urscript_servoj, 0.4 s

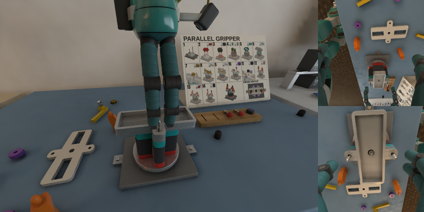R joints 91 41 -68 112 -90 93 89, 379 -38 159, 0 0 -100, -100 -1 0, 104, tips 0 -62 145, 12 59 147, -12 60 147. L joints 75 97 -54 128 -65 74 45, 344 254 225, 0 -30 -95, 100 -7 3, 126, tips 0 75 145, 12 -74 147, -12 -74 147. Torso joints 474. Base. Head -9 30. Camera 197 -15 250, 85 -14 -51, -16 -99 0
servoj([1.5912, 0.7240, -1.1866, 1.9526, -1.5764, 1.6234, 1.5464]) # right
rq_move(45) # right
set_thumb([0.000, -0.062, 0.145]) # right
set_index([0.012, 0.059, 0.147]) # right
set_middle([-0.012, 0.060, 0.147]) # right
servoj([1.3052, 1.6863, -0.9510, 2.2308, -1.1370, 1.2956, 0.7889]) # left
rq_move(0) # left
set_thumb([0.000, 0.075, 0.145]) # left
set_index([0.012, -0.074, 0.147]) # left
set_middle([-0.012, -0.074, 0.147]) # left
set_torso([0.474])
set_base([0.000, 0.000, 0.0000])
set_head([-0.1623, 0.5320])

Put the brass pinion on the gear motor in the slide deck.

servoj([1.6051, 0.7293, -1.1761, 1.9591, -1.5645, 1.6345, 1.5479]) # right
rq_move(49) # right
set_thumb([0.000, -0.059, 0.145]) # right
set_index([0.012, 0.058, 0.147]) # right
set_middle([-0.012, 0.058, 0.147]) # right
set_base([0.000, 0.000, 0.0001])
set_head([-0.1600, 0.5317])
